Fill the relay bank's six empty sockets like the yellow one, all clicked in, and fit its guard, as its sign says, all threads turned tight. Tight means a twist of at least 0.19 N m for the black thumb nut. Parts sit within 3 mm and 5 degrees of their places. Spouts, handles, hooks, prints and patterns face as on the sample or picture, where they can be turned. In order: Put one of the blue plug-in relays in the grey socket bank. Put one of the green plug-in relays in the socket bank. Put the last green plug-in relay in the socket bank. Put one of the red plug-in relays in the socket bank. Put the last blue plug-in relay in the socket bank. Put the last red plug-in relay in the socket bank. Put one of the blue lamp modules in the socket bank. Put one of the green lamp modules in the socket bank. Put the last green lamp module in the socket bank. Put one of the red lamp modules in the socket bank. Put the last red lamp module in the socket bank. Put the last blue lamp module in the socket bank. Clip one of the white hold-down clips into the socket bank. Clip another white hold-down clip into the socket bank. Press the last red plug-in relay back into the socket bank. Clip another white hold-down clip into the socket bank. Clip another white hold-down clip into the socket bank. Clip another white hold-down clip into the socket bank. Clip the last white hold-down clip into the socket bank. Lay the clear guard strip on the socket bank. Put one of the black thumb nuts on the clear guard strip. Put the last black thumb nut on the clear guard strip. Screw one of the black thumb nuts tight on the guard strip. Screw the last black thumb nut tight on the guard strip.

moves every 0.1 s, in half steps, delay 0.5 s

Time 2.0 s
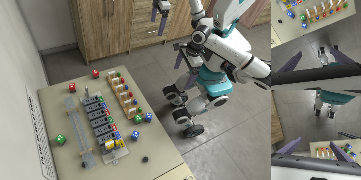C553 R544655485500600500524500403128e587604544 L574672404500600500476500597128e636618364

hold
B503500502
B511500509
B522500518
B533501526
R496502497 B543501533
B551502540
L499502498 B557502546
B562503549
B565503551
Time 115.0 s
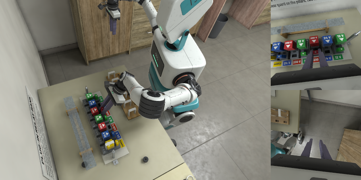C553 R477694521500600500455500590031e527654570 L471729381451583475454500589021e525635337

hold
L500510500
L499508494501500497500
L495508489
L492508488
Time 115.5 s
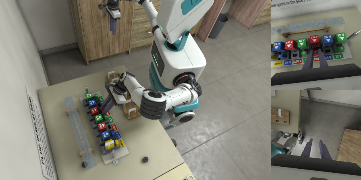C553 R478694520500600500455500589031e527654570 L472729381452584475454501589021e525635337

hold
L496506497
L496508500
hold
L497506499
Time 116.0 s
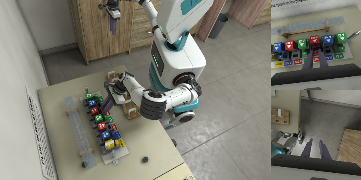C553 R478694521500600500455500590031e527654570 L471729380453585475455502589021e526635336

L496506502
L497508504
hold
L499508503
L500508504
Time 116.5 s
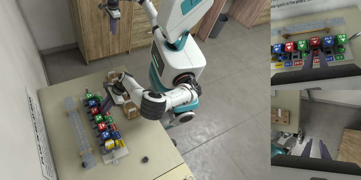C553 R478694521500600500455500590031e527654570 L471729380453584475455502589021e526635336

hold
L500508504
L503508505
hold
L502508504
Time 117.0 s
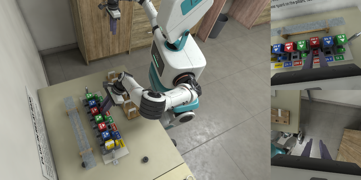C553 R478694521500600500455500589031e527654570 L470729381453584474455502589021e525635337

L503508505
L505508504
L505508502
L504508503
L506508504
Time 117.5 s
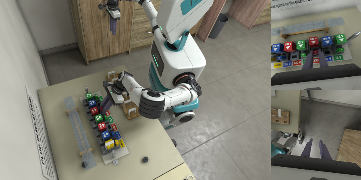C553 R477694521500600500455500590031e527654570 L470729381453584474455502589021e525635337

L507508505
L509508504
hold
L507508505
L510508506
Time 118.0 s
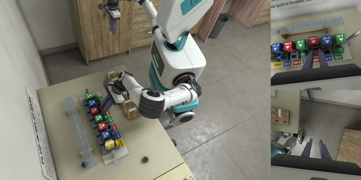C553 R477694521500600500455500590031e527654570 L470729382452584474455502589021e524635337

hold
L513508507
L516510505
hold
L514510502
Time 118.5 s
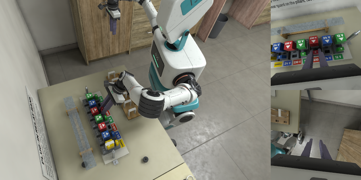C553 R477694520500600500455500590031e527654570 L471729382452584474454502589021e524635338

L512510501
L509510500
L504510498
L502512499
L501510497
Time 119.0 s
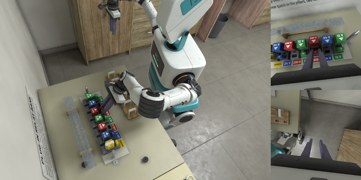C553 R477694521500600500455500590031e527654570 L471729382451583474455501589021e525635337

L499510498
hold
L499508498
hold
L501508497
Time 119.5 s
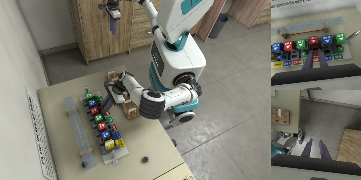C553 R478694521500600500455500589031e527654570 L471729382452584475455501589021e525636337

L502508495
hold
L503506492499500498500
L504508489
hold
L504508487
L503508483
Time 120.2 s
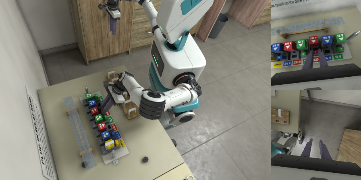C553 R477694521500600500455500590031e527654570 L471729382452584475455501589021e525636336

L503510480
hold
L503510485495498498500
L504510489495500498500
L501510493496502497500
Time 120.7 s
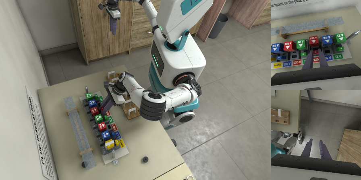C553 R477694521500600500455500590031e527654570 L471729381452585477456500590021e526636335

L501510497
L502510499498502496500
L501510502
L502510504499502498500
hold
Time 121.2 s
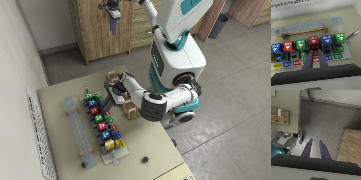C553 R477694521500600500455500589031e527654570 L471729381451584477458500591021e526636335

hold
L501508502
L501508502501500497500
L500508500
L498506501
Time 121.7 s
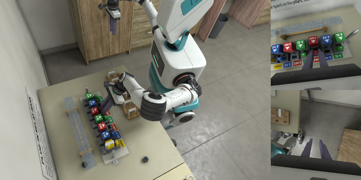C553 R477694520500600500455500589031e527654570 L471729382451584477459501591021e526636336

L497508499
L495508498
L494506496
L492506497
hold
hold
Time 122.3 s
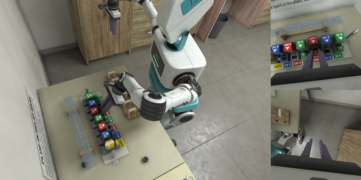C553 R478694521500600500455500590031e527654570 L471729382452585477459502591021e526636335

L494504496
L495502498498500501513
L495500498
hold
hold
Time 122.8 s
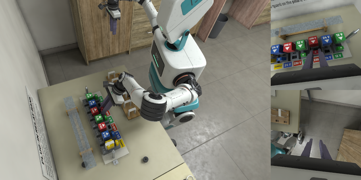C553 R478694521500600500455500590031e527654570 L471729382453585477459502591021e526636335

hold
hold
L502500499502500499500
L504496500507498487500
L505492502511498474500
L505492502518496464500
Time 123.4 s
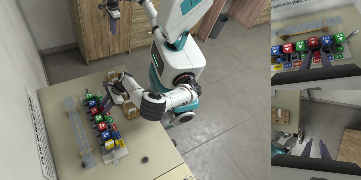C553 R477694521500600500455500590031e527654570 L470729381452585477459502591034e526636336

L505496502521496458500
L505500502522496455500
L504502503521496458500
L504502503517498471500
L502500504510500484500
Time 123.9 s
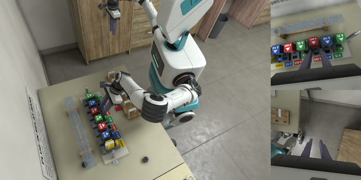C553 R477694521500600500455500590031e527654570 L471728381468593483457502590034e528636333

hold
hold
hold
hold
hold
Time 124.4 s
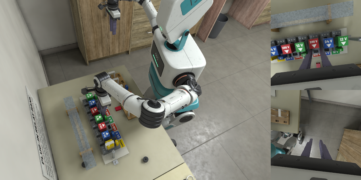C553 R477694520500600500455500589031e527654570 L472728382499600499455500589034e525643332

L502484499
L507470501502500495500
L523476511510500479500
L540494522519502461500
L555512528527506443500e465542520
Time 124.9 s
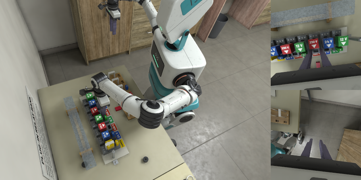C553 R477694521500600500455500590031e527654570 L472728382499600499455500590034e525643332

L560522530530506435500
L551528526523504448500
L539530519513502469500
L523522511506502486500
L511514504
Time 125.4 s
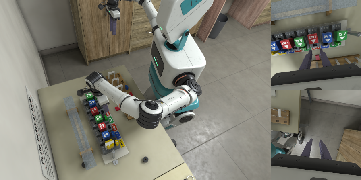C553 R477694521500600500455500589031e527654570 L480724386526596512457500590034e522647334

hold
hold
hold
hold
L500500500
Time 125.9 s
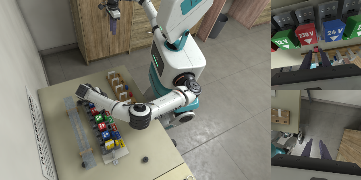C553 R477694521500600500455500589031e527654570 L489731391552583522460500592034e516657337

hold
hold
L509516504
L521532510
L521532510
L513522507
L506512504
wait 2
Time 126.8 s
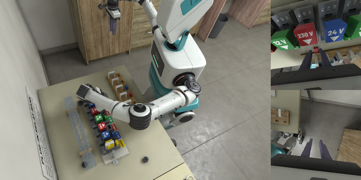C553 R477694521500600500455500590031e527654570 L491733391552583522460501592034e517658336

L500500500500500500477
hold
hold
hold
hold
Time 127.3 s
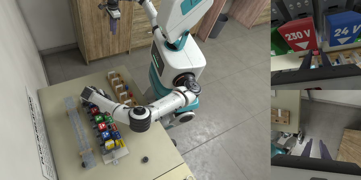C553 R477694521500600500455500590031e527654570 L493737393551583522460501592034e517660336

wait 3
L500482500
L499464498499498503500
L491456496491498522500e523448484
L483456493482498543500e538424478
L473466487470498565500
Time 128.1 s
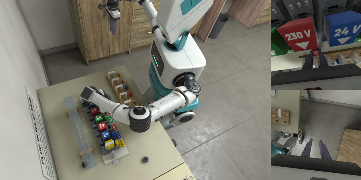C553 R477694521500600500455500590031e527654570 L493737393551583522460501592021e517660336

L464476482463498582500
L456478480459498588500
L454478476458496589500
L452478475458496589500
L452476477459498586500
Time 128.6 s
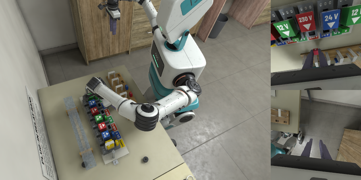C553 R477694521500600500455500590031e527654570 L488727390515599506458501591021e525645331

L459480481466498574500
L467488488474498560500
L479502495485498537500
L491512500
hold
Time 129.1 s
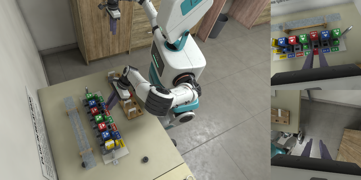C553 R477694521500600500455500590031e527654570 L478722384445579471455501589021e527627342

L500504500
hold
hold
hold
L500502500
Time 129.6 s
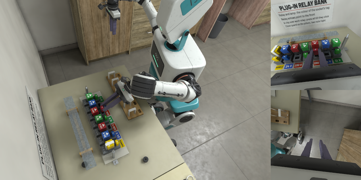C553 R477694520500600500455500589031e527654570 L473722382426556462454500589021e517631355

L500506500
L500510500
L500512500
L500512500
L500510500
L500510500
L500510500
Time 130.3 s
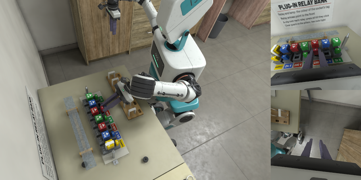C553 R477694521500600500455500590031e527654570 L473723382426556462454500589021e516632355

L500510500
hold
hold
hold
L500512500
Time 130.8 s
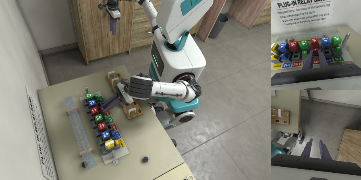C553 R477694521500600500455500590031e527654570 L473726382426555462454500589021e515635356

L500520500
L500524500
L500522500
hold
hold
L500512500
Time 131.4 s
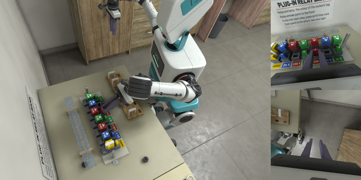C553 R478694521500600500455500590031e527654570 L473727382426555462454500589021e513636357

L502502499504502494510
L502498499
hold
hold
hold
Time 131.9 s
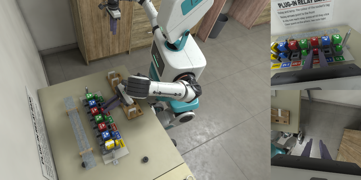C553 R477694521500600500455500590031e527654570 L473727382425554461454500589021e513637358

hold
L498474501
L501450502502500499505
L515440512506500490500
L534442527510500479500
L563462553518500460500
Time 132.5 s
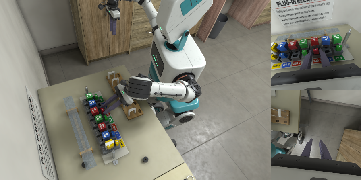C553 R477694521500600500455500590031e527654570 L473727382426556462455500589031e514635356

L588486576527500443500
L602496590533500436500
L607502591534500434500e501510484
L605514588532500434500e482528491
L595528582530500440500e466546495
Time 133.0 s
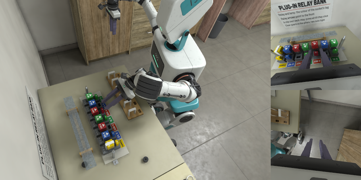C553 R477694520500600500455500589031e527654570 L478714387433566466455500589036e526623349

L568548559522500455500e462552499
L540562534513500473500e466546504
L519552515507500487500
L506530504
hold
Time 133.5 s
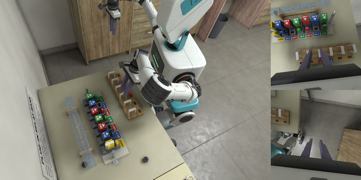C553 R477694521500600500455500590031e527654570 L505714410482598491455500589036e524628345

hold
hold
L500522500
L500542500500502500500
L502540499
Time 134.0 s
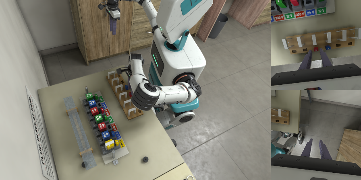C553 R477694520500600500455500589031e527654570 L513726417500600500455500589036e519635346

L500528500
L500514500
L500504500
hold
L500500500500500500475
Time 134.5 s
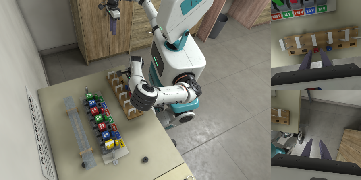C553 R477694521500600500455500590031e527654570 L513731417500600500456500590036e517638347

hold
hold
hold
hold
hold
hold
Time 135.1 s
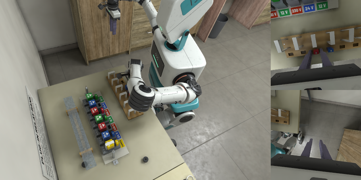C553 R477694521500600500455500590031e527654570 L513734417500600500456500590036e516639347

hold
L500484500
L500464500
L498440496
L495418489e533462481
L486402473e545462468
L477402455e550476452
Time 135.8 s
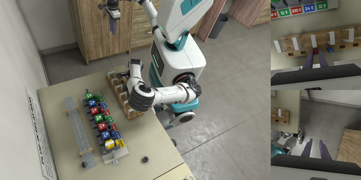C553 R477694521500600500455500590031e527654570 L513733417500600500456500590021e517639347

L464426429e551498441
L453454407e550514434
L447486397e546528436
L446510393
L446526393
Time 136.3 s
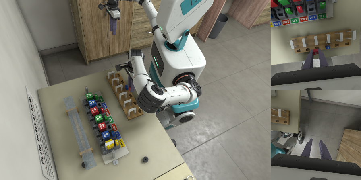C553 R477694521500600500455500590031e527654570 L510710411499600500456499590021e527631339

L446536393497498499500
L447544395
L449550400e522532473
L457554416
L467554436
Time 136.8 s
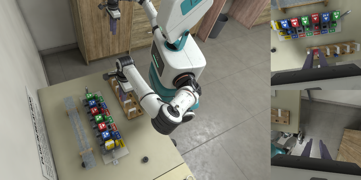C553 R477694521500600500455500590031e527654570 L497707384500600501456499590021e539639321

L480544465
L492526488
L499512498
hold
hold
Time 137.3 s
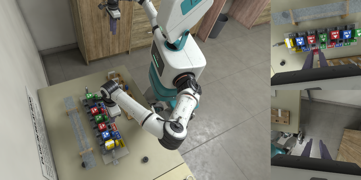C553 R477694520500600500455500590031e528654570 L485720360501600501455500589021e544649315

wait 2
L501506502
L502512504
L501516502501500497500
L500516500
L500518500
